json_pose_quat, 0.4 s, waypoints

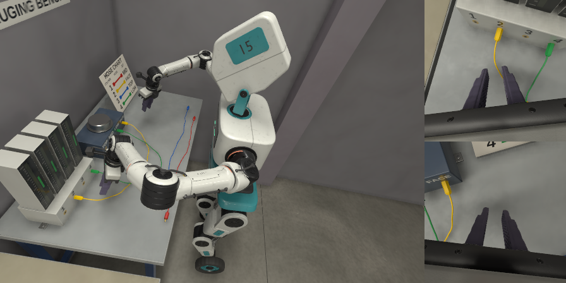R 529 -354 118, 22 -15 -96, -48 -88 3, 29. L 560 215 117, 32 13 -94, 37 -93 0, 29. Base. Camera 239 716 946, -9 -72 -69, -98 -4 18
{"right": {"position": [0.529, -0.354, 0.118], "rotation": [0.046, 0.960, -0.243, 0.129], "gripper": 0.029}, "left": {"position": [0.560, 0.215, 0.117], "rotation": [0.032, -0.967, -0.185, -0.174], "gripper": 0.029}, "base": [0.000, 0.000, 0.000]}

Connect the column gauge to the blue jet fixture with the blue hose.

{"right": {"position": [0.441, -0.444, 0.123], "rotation": [0.084, 0.885, -0.439, 0.130]}, "left": {"position": [0.476, 0.194, 0.121], "rotation": [0.069, -0.904, -0.391, -0.159]}}
